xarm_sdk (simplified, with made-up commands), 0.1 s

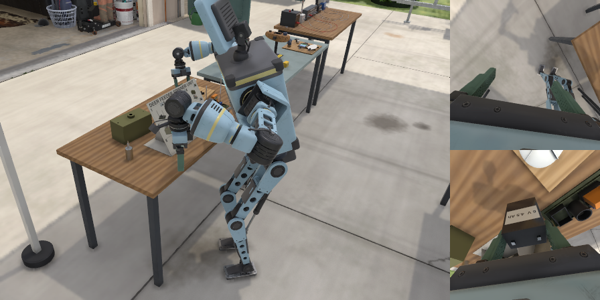R 288 -587 161, -10 27 -96, -93 -37 0, 70. L 380 476 382, 0 0 -100, 0 -100 0, 110. Base. Camera 443 1548 1134, -17 -81 -55, -98 17 5
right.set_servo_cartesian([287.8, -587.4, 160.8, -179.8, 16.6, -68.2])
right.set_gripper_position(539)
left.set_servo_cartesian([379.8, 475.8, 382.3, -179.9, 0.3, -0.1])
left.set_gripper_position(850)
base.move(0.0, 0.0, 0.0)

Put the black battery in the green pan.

right.set_servo_cartesian([243.2, -595.4, 169.1, -179.8, 16.9, -84.4])
right.set_gripper_position(462)
left.set_servo_cartesian([379.6, 476.4, 382.3, -179.9, 0.2, -0.1])
base.move(-0.2, 0.0, 0.0)
